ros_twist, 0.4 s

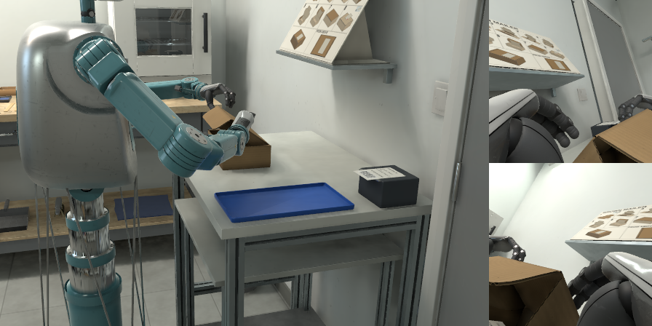R 476 -46 1039, 30 77 -55, 57 32 76, 38, tips 15 20 124, 22 73 126, 4 74 125. L 487 182 1068, 2 -82 -58, -62 45 -64, 37, tips 15 -21 124, 21 -73 125, 4 -73 125. Base. Camera -84 -1526 1442, 34 89 -30, 93 -35 1

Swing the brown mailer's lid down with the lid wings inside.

right_twist: {linear: {x: 0.000, y: 0.000, z: 0.000}, angular: {x: 0.00, y: 0.00, z: 0.00}}
right_gripper: {position: 0.038}
right_thumb: {thumb_x: 0.000, thumb_y: 0.000, thumb_z: 0.000}
right_index: {index_x: 0.000, index_y: 0.000, index_z: 0.000}
right_middle: {middle_x: 0.000, middle_y: 0.000, middle_z: 0.000}
left_twist: {linear: {x: -0.070, y: -0.015, z: 0.059}, angular: {x: 0.06, y: 0.84, z: -0.06}}
left_gripper: {position: 0.037}
left_thumb: {thumb_x: 0.000, thumb_y: 0.000, thumb_z: 0.000}
left_index: {index_x: 0.000, index_y: 0.000, index_z: 0.000}
left_middle: {middle_x: 0.000, middle_y: 0.000, middle_z: 0.000}
cmd_vel: {linear: {x: 0.000, y: 0.000}, angular: {z: 0.000}}
